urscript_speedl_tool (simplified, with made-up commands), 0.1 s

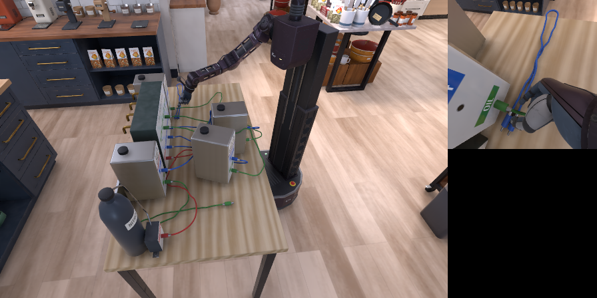R -288 904 1283, -47 63 -62, -12 65 75, 15, tips 13 20 104, 13 59 105, 5 36 62, -8 34 55, -18 33 51. Base. Camera 1830, 0 71 70, 100 0 0

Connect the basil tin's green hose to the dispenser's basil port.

speedl(in_tool([-0.078, -0.053, -0.099, 0.02, -0.14, -0.58]), a=5)
rq_move(207)
set_thumb([0.000, 0.000, 0.000])
set_index([0.000, 0.000, 0.000])
set_middle([0.000, 0.000, 0.000])
set_ring([0.000, 0.000, 0.000])
set_little([0.000, 0.000, 0.000])
set_base([0.000, 0.000, 0.00])
